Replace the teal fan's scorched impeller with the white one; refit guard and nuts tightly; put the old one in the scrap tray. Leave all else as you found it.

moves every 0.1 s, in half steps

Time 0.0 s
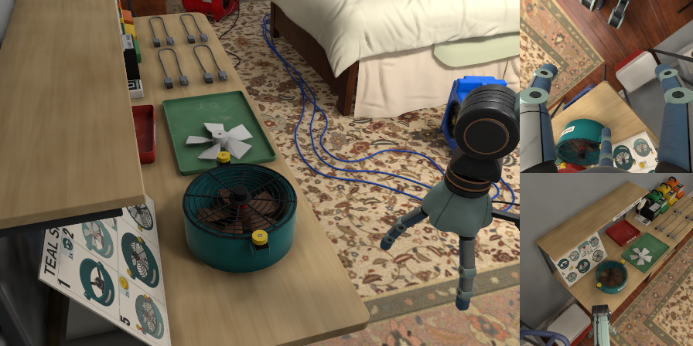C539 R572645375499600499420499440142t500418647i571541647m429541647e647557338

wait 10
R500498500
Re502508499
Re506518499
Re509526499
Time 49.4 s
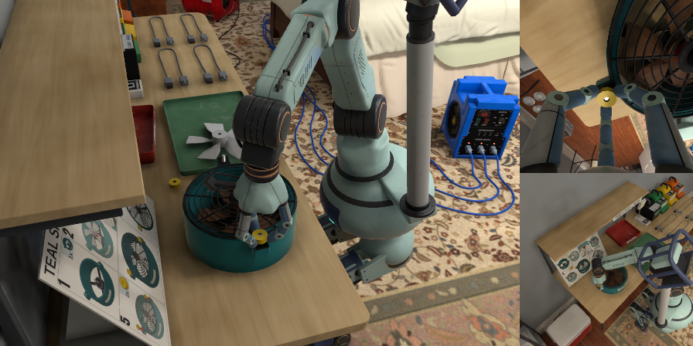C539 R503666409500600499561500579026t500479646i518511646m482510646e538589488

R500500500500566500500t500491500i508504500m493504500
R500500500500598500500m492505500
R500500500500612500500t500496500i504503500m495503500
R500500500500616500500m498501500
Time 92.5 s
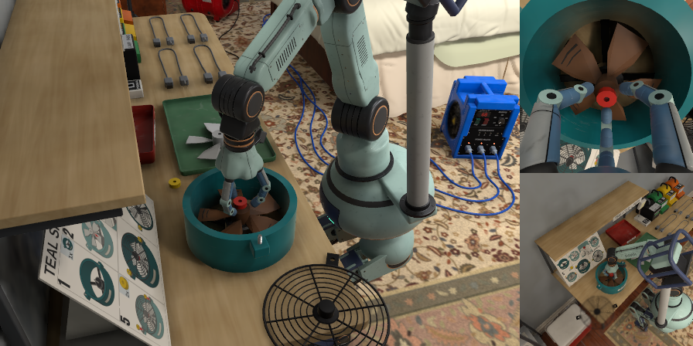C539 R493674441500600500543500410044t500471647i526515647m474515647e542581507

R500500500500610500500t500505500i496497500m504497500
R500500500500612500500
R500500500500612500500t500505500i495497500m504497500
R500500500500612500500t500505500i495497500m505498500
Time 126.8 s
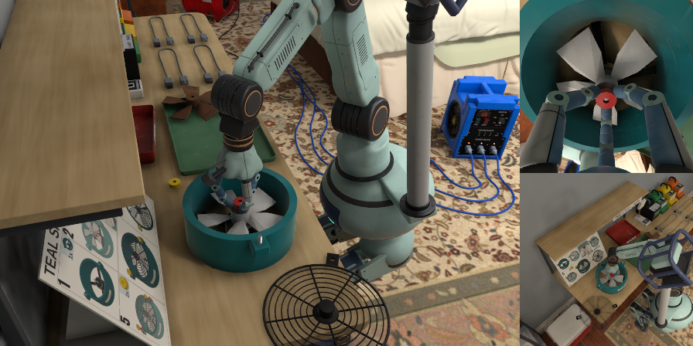C539 R493675441501600496473504596023t500481646i518510645m483510646e543581507

R500502500498616501500
R500502500500610500500t500507497i491496497m509494496
R500500500500568500500t500502499i497499499m503498499
Rt500499500i501500500m499500500
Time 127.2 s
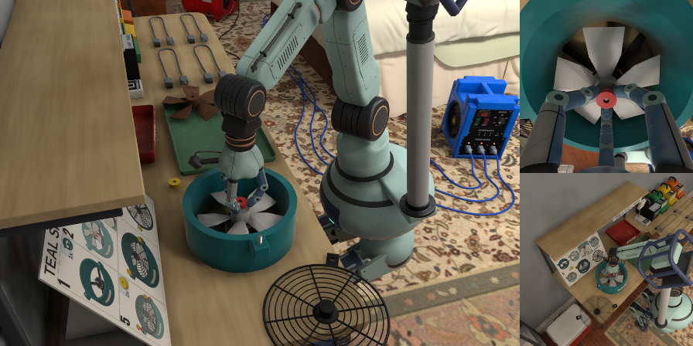C539 R493675441499600496535504594025t500480646i518510646m483510646e543581508

R500500500500490500500t500497500i503501500m497501500
R500498500500470500500t500495500i504502500m496502500
R500498500500436500500t500492500i507504500m493504500
R500498500500402500500i505503501
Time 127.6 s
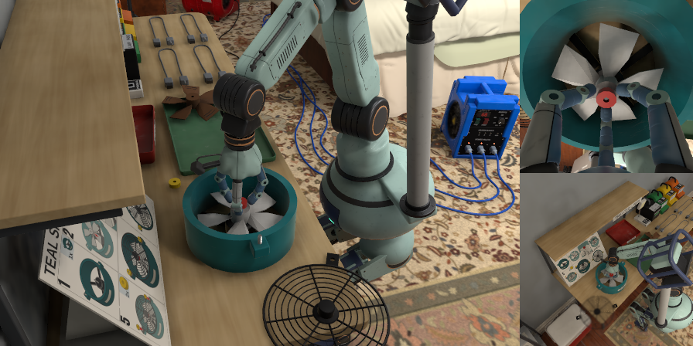C539 R493674441500600496501504600037t500473646i523513646m477513646e543581508

R500500500502388499500
R499500498502382499500m498501501
R499500498500382500500t500500501
R500500500499384498500
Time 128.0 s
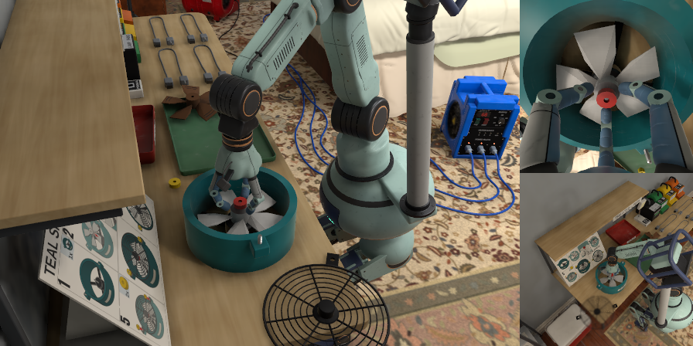C539 R493674441502600497424504565043t500471646i525514647m474515647e542581507

R500500500501384497500
R500500500502384499500
R500500500500384500500
R500500500500384500500
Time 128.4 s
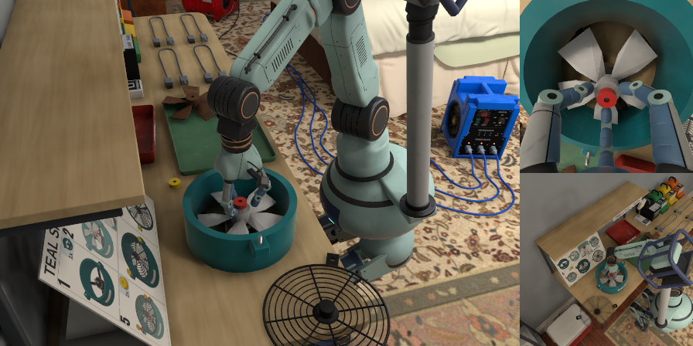C539 R493674441504600500400504494042t500471647i525514647m474515647e541582506

R499500498502382499500
R499500498501382497500
R500500500501386497500
R501500502500382500500
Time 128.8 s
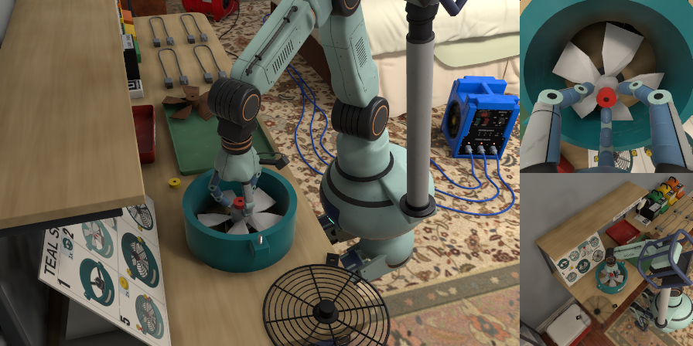C539 R493674441502600503450504413042t500471647i525514647m474515647e541582505

R502500499500382500500
R502500499502386499500
R500500500502384499500
R500500500500384500500
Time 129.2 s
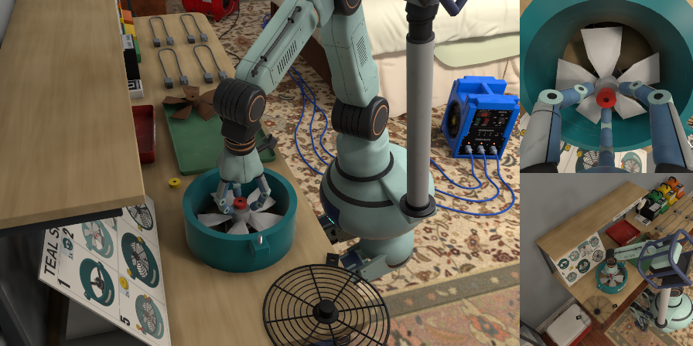C539 R493674441499600504534504406042t500471647i525514647m474515647e541582505

R500500500500384500500
R500500500502384499500
R500500500502384499500
R500500500499384498500t500506500i495498500m505497500
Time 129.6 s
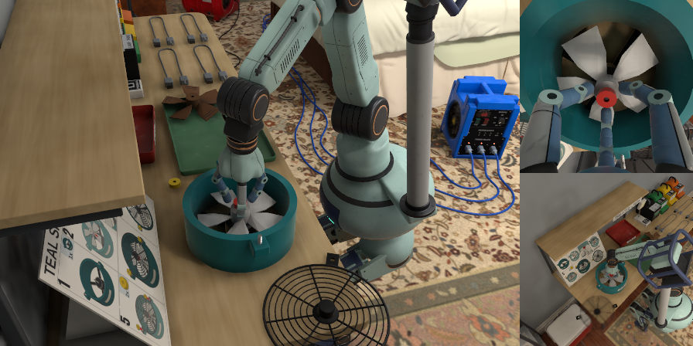C539 R493674441496600502594504466042t500471647i525514647m474514647e543581506

R501500502499386498500
R501500502500384500500t500506500i495497500m505497500
R500500500500382500500t500506500i495497500m505497500
R500500500500394500500t500506500i495497500m505497500
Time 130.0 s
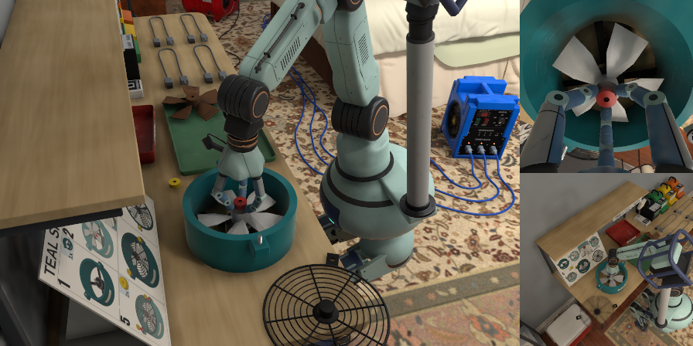C539 R493674441497600498587504549028t500479647i520511647m480511647e543581508

R498500501500432500500t500506500i495497500m505497500
R500500500500474500500t500501499i500500499m505497499
Rt500506497i495497497m507497497
Rt500509495i490494494m511495494
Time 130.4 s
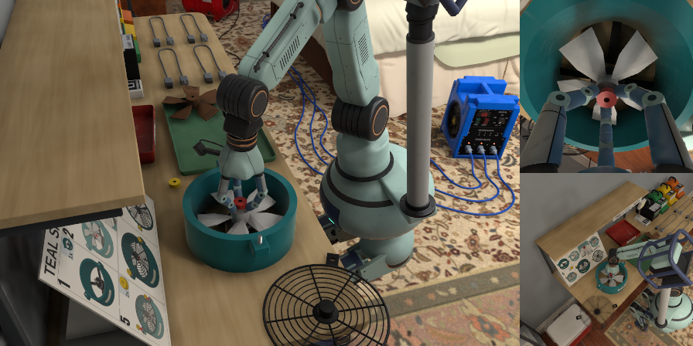C539 R493674441497600497575504566025t500480647i518511647m482510647e543581508

R500500500500508500500t500512495i487492494m513494493
R501498502500550500500t500516493i482489491m518490490
R501498502500594500500t500516492i481489490m519489489
R500498500501616502500t500517492i479490489m520487488
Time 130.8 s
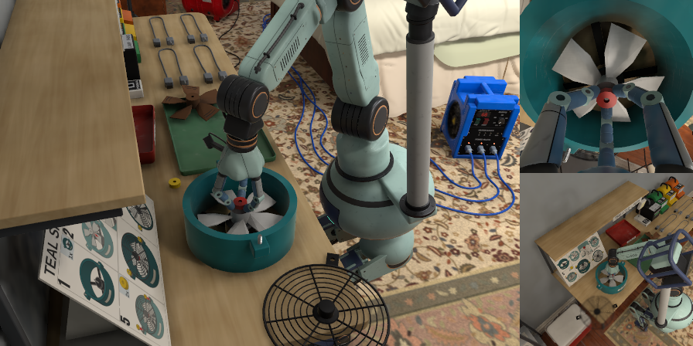C539 R493674441496600499597504525023t500481646i518508646m483510646e543581508

R502498499501620502500t500519491i477490487m522486486
R502498499498620501500t500521489i474488484m524484483
R500498500498618501500t500522488i473488483m525484482
R500498500500620500500m525484483
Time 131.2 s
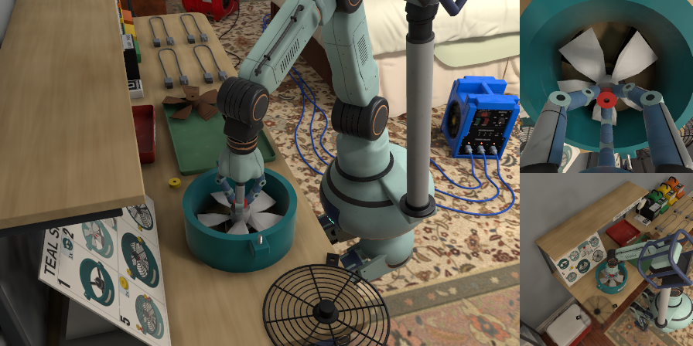C539 R493674441497600502579504439022t500481646i517508646m484510646e543581506

R502498499500618500500
R502498499500618500500
R499498498498620501500
R499498498498620501500
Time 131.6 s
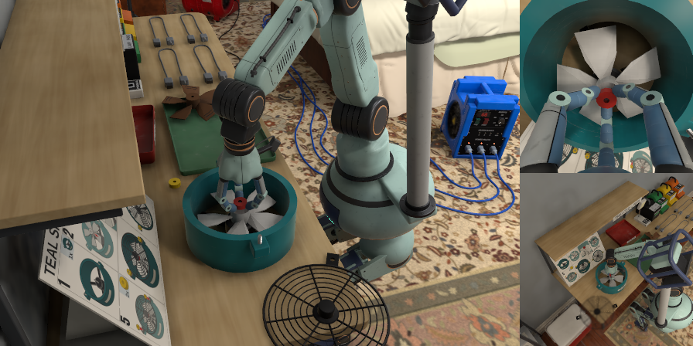C539 R493675441500600504514504401022t500481646i517508646m484510646e541582505

R499498498500618500500i473489484m525483483
R499498498500620500500
R499498498501620502500
R500498500499618503500
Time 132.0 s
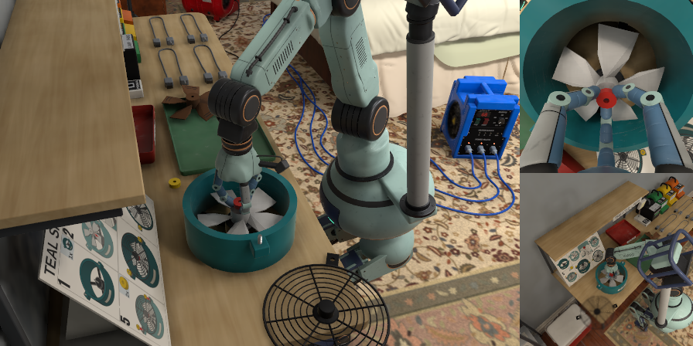C539 R493675441503600503424504435022t500481646i517508646m483509646e541582504

R500498500498618501500
R500498500498620501500
R498498501500620500500
R498498501500620500500
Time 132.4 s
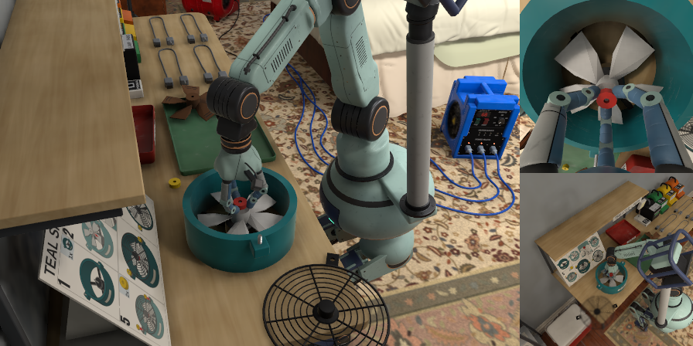C539 R493675441504600499402504518022t500482646i517509646m483509647e541582505

R500498500499620503500
R500498500499618503500
R501498502498620501500t500521489i474490484m526483482
R501498502500620500500
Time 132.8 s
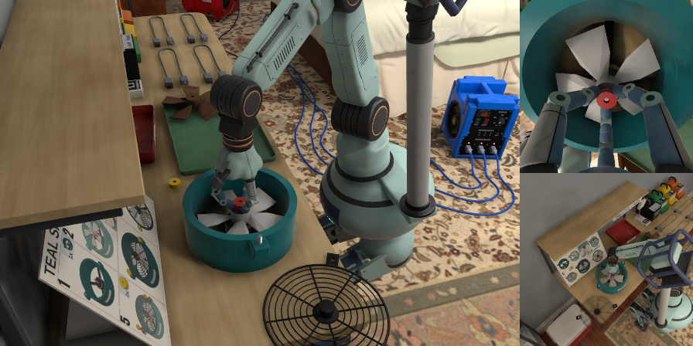C539 R493675441502600496453504588022t500482646i517509646m483509647e542581507

R501498502500618500500
R501498502500620500500
R501498502498610501500t500516492i480492489m520486487
R501498502501568502500t500506498i493497497m507495497
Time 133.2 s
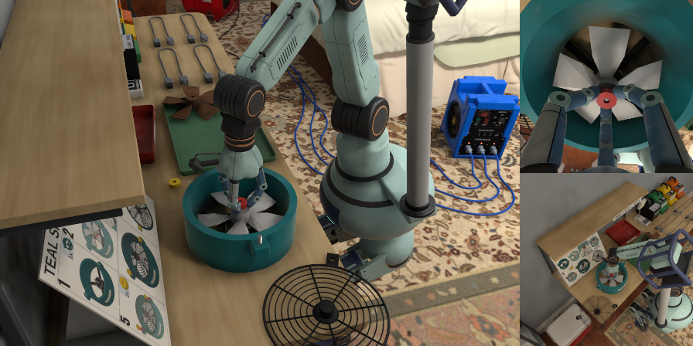C539 R493675441499600496532504595022t500481646i517509646m483509647e543581508

Rt500499500i501500500m499501500
R502498499500492500500t500497500i503502500m498502500
R502500499500470500500t500496500i504503500m496502500
R500500500500434500500t500491499i508505499m492505499
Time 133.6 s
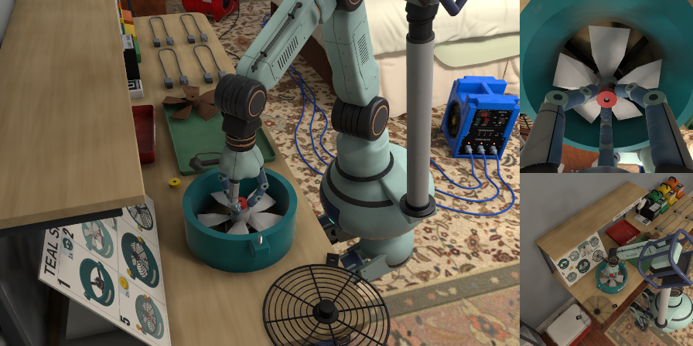C539 R493674441499600496520504598030t500477647i520511646m480511647e543581508

R500500500500402500500i506504500m493504500
R500500500501388497500t500495500m496503500
R500500500501384497500
R498500501500384500500
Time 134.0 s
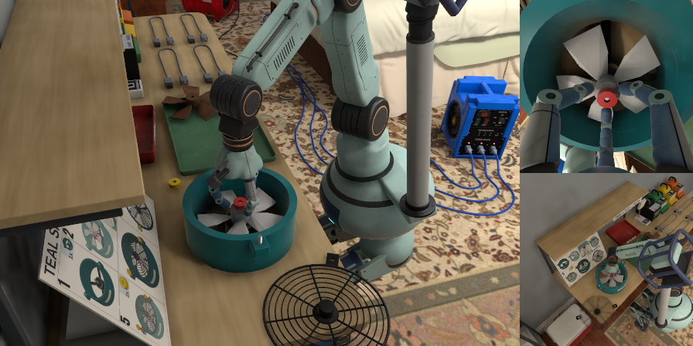C539 R493674441502600497441504580043t500470647i525515646m475515647e542581507

R498500501500384500500
R500500500502384499500
R499502498502384499500
R500500500499384498500
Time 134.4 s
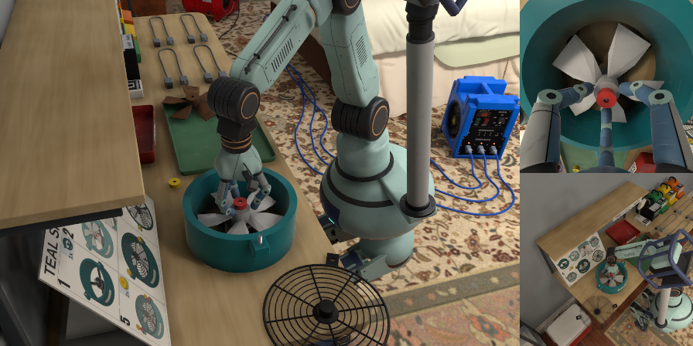C539 R493675441504600500400504505043t500471647i525515646m475515647e541582506

R500500500499382498500
R500500500500384500500
R499500498502382499500
R501500497502384499500
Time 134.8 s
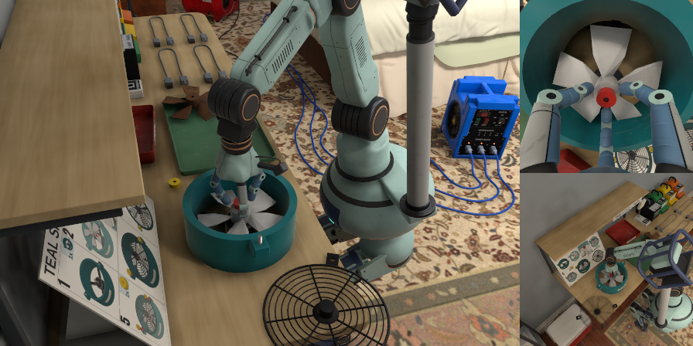C539 R493674441503600503431504427043t500471647i525515646m475515647e541582505

R502500499500382500500
R501500502500382500500
R500500500502386499500
R500500500502386499500
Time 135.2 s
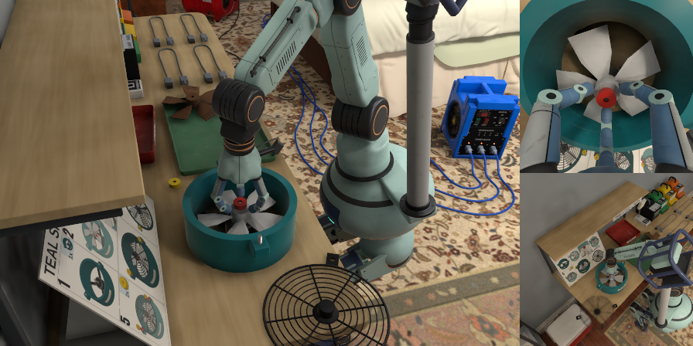C539 R493674441500600504501504400043t500471647i525515646m475515647e541582505

R500500500502384499500
R500500500500384500500
R500500500500386500500
R501500502502382499500
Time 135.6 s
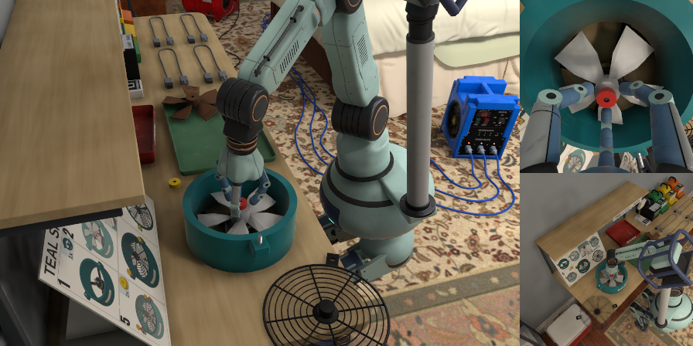C539 R493675441497600502577504436043t500471647i525515646m475515647e542581506

R500500500502382499500t500505500i496498500m504497500
R500500500499386498500
R500500500499384498500t500505500m504497500
R501500502500384500500t500505500i496498500m505498500
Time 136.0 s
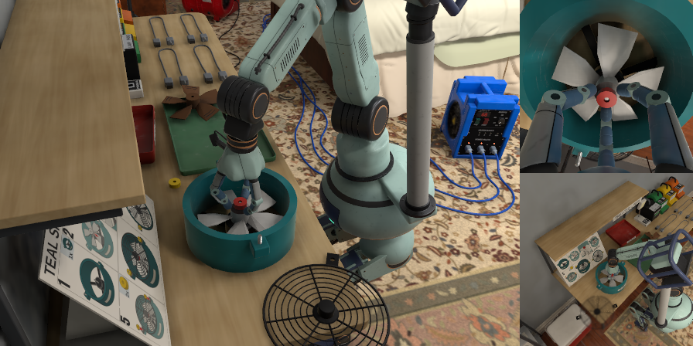C539 R493675441497600499598504518034t500475647i522513646m478512647e543581507

R500500500500390500500t500505500i497498500m505498500
R500498500500434500500t500505500i497498500m505498500
R500500500500478500500t500505500i496498500m505497500
Rt500501500m500500499
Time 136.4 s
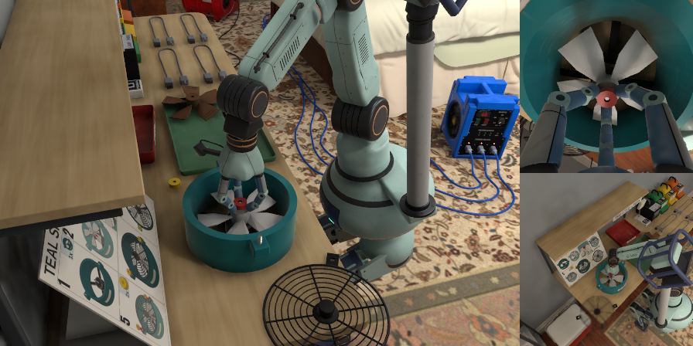C539 R493674441497600497576504565026t500480647i519511647m482510647e543581508

Rt500502499i499499500m503499499
R500500500500508500500t500510496i490494495m512493494
R500500500500548500500t500517492i482490490m521489489
R500500500500594500500i482490490m520489489
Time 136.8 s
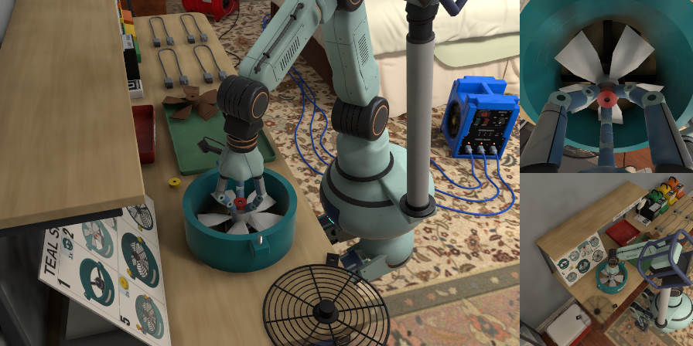C539 R493675441497600498589504545023t500481647i518510646m484510646e543581508

R501500502500614500500t500517491i481489489m520488488
R501500502501620502500t500518491i478488487m522487487
R501500502501618502500t500520489i476487485m524486484
R501498502500618500500t500521488i475486484m526486483
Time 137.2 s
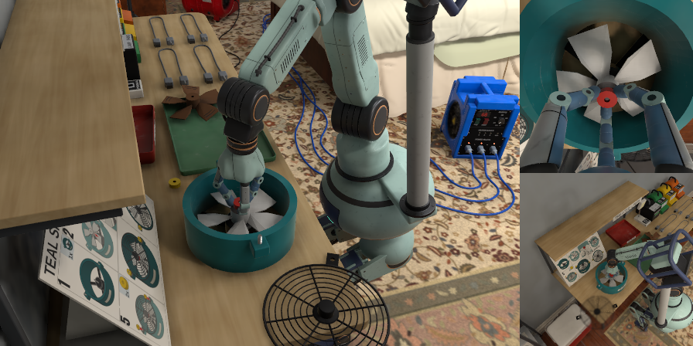C539 R493675441496600502591504459022t500482646i517510646m484509646e543581506

R500498500500622500500
R502498499498622501500
R502498499498618501500
R502498499500618500500
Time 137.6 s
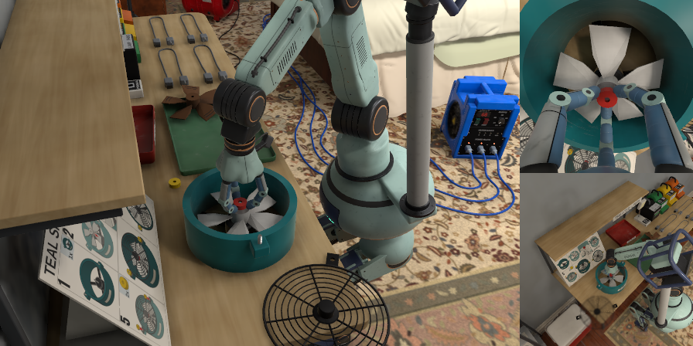C539 R493675441499600504525504403022t500482646i518510646m484509646e542582505

R502498499500620500500
R502498499498618501500
R502498499498618501500
R501498497500620500500
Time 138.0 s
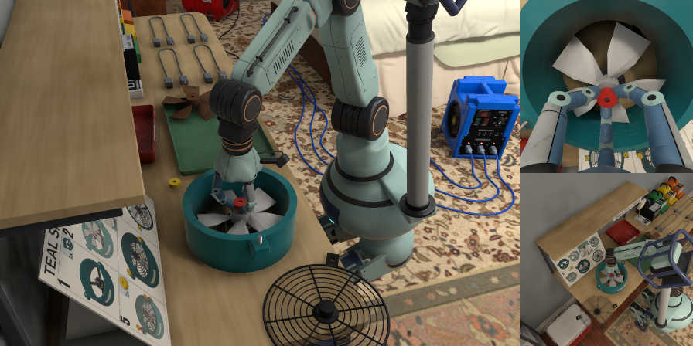C539 R493675441502600503441504420022t500482646i518510646m484509646e541582505

R501498497500620500500
R501498497498620501500
R501498497498618501500
R499498498498620501500
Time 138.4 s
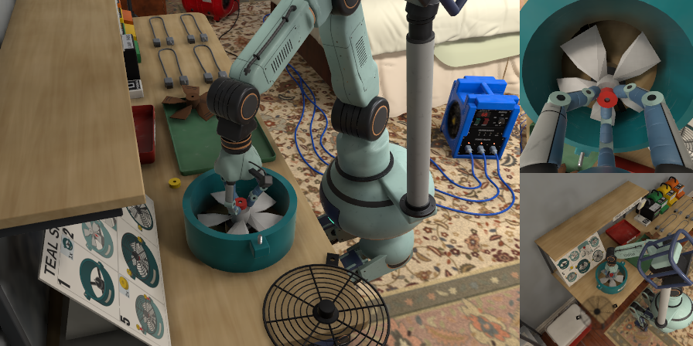C539 R493675441504600500400504496022t500482646i518510646m484509646e541582505

R499498498498620501500
R499498498501618502500
R499498498500620500500
R499498498498620501500
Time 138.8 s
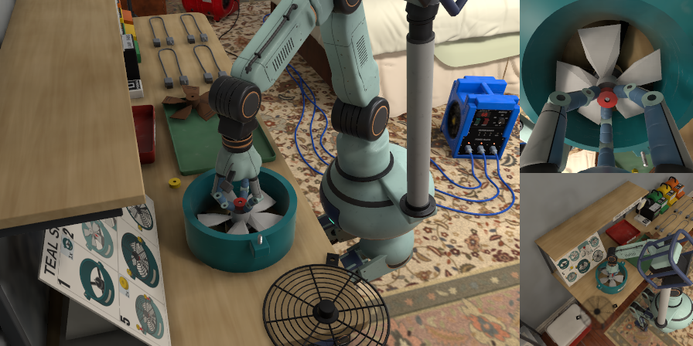C539 R493675441503600497435504576022t500482646i518510646m484509646e542582507

R497498499499618503500
R497498499499618503500
R498498501498618501500
R498498501498610501500t500516493i480489489m519489489
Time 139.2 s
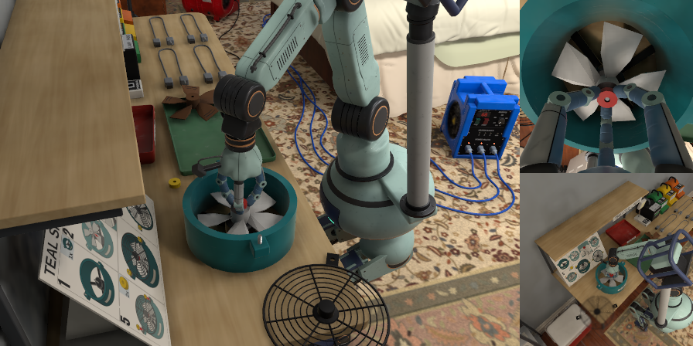C539 R493675441499600496516504599022t500482646i518510646m484509646e543581508

R498498501500568500500t500506498i493496497m507496497
Rt500499500i501501500m499500500
R498500501500490500500t500497500i503502500m497502500
R498500501500470500500t500496499i504503500m496502500
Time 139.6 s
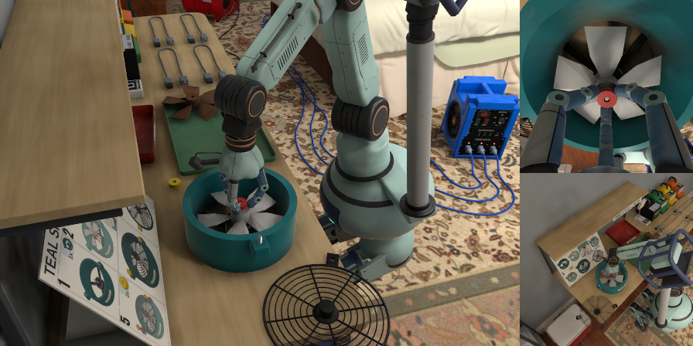C539 R493675441499600496529504596028t500479647i520511646m481510647e543581508

R498500501500436500500t500490499i508505500m492505499
R500500500500404500500i505503501m492506500
R500500500502390499500t500495500i503502500m495504500
R500500500502386499500m498501500
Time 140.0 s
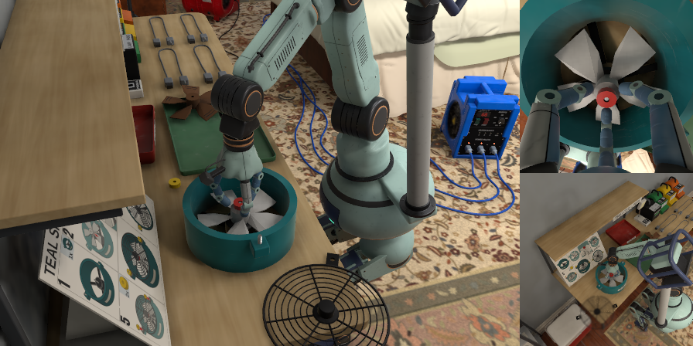C539 R493675441501600497460504592043t500470646i525515647m474515646e543581507

R500500500500388500500t500500501
R500500500500388500500m501499500
R500500500502388499500
R499500498501388497500
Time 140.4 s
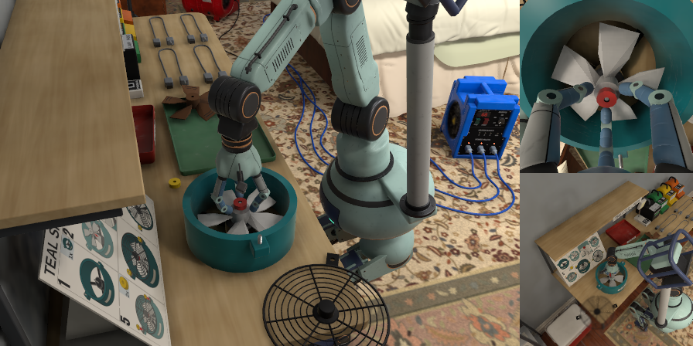C539 R493675441503600499409503541043t500470647i525515646m474515646e542582506

R499500498499386498500
R500500500500388500500
R500500500500386500500
R500500500502388499500
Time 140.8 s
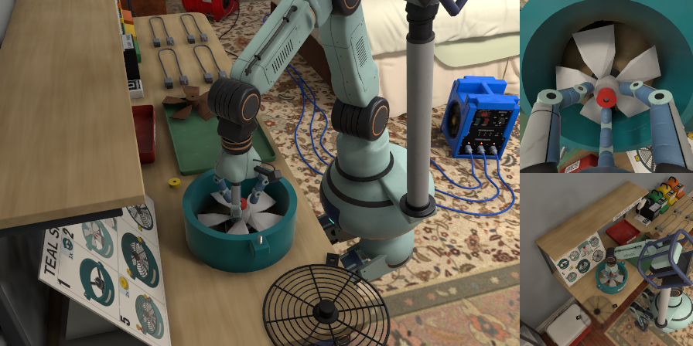C539 R493675441503600502414503449043t500470647i525515646m475514646e541582505

R500500500502386499500
R500500500502388499500
R502500499501388497500
R502500499499386498500t500506499i496498500m504498500
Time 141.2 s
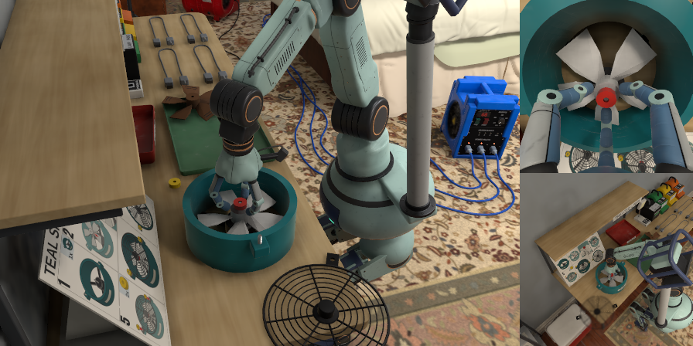C539 R493675441501600504481504402042t500470647i525515646m475514646e541582504

R500500500500388500500t500506499
R500500500500386500500t500505500m504498500
R500500500502388499500t500504500i497498500m504498500
R500500500502394499500t500504500i497498500m504498500
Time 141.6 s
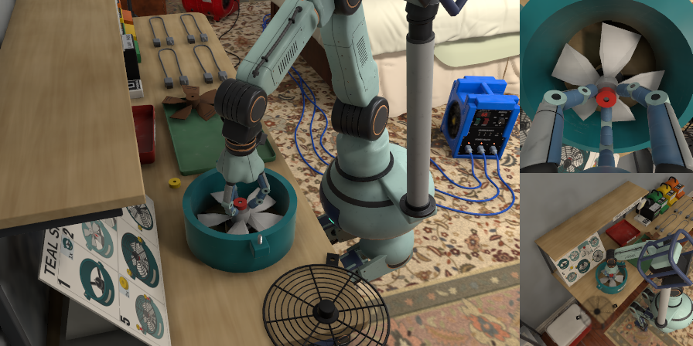C539 R493675441498600503561504421031t500477646i521512646m480512646e542582505

R500500500500434500500t500505500i497498500m504498500
Rt500504500i496498500m504498500
Rt500499500i496498500m504498500
Rt500504498i496497498m504497498
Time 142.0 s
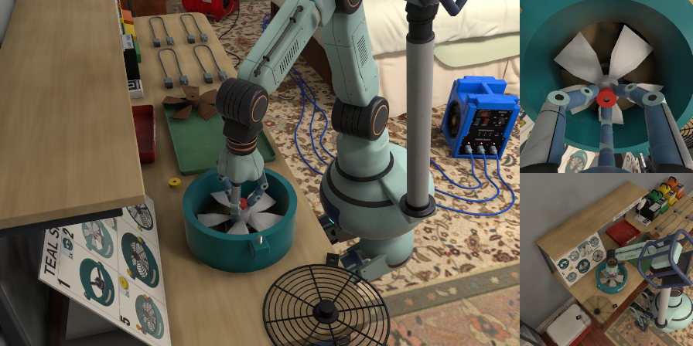C539 R493675441497600503575504434026t500479647i519511647m482510647e542582506

R500500500500506500500t500512494i486491492m514491492
R500500500500540500500t500520490i477487486m523487485
R500500500500578500500t500522489i475486484m525485483
R500500500500594500500t500521490m524485484
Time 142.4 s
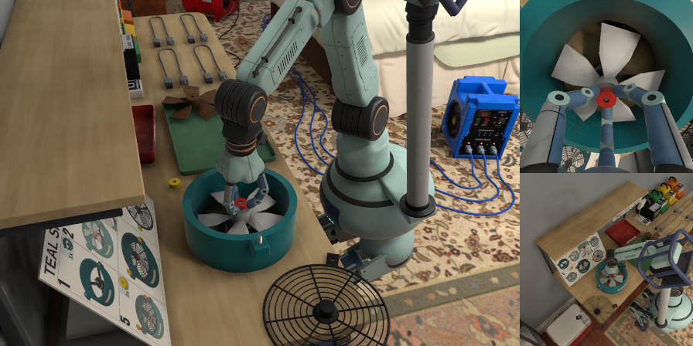C539 R493675441498600503552504415023t500481646i518510646m484510646e542582505

R500498500500596500500
R500498500498598501500t500520490
R500500500499598503500m523484484
R500500500501598502500
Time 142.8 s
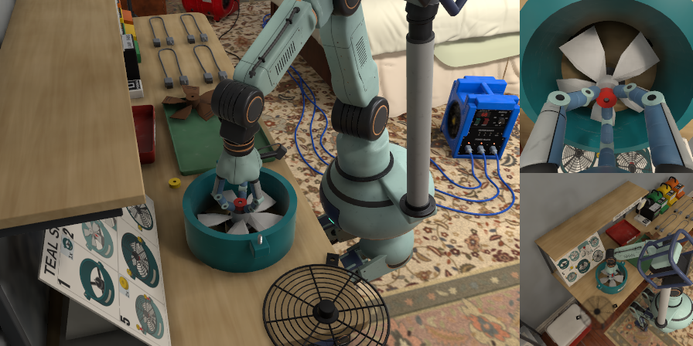C539 R493675441501600504482504402022t500482646i518510646m484511646e541582505

R499500498500594500500
R500498500498578501500
R500498500498562501500
R500500500500552500500
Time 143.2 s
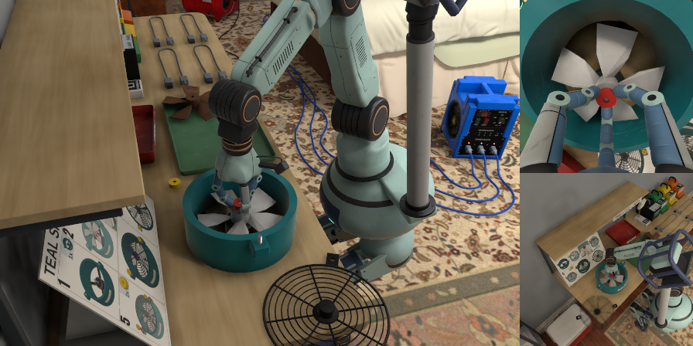C539 R493675441503600502427504432022t500481646i517510646m484510646e541582505

R499500498500550500500
R499498498500550500500
R500498500500550500500
R500500500498550501500
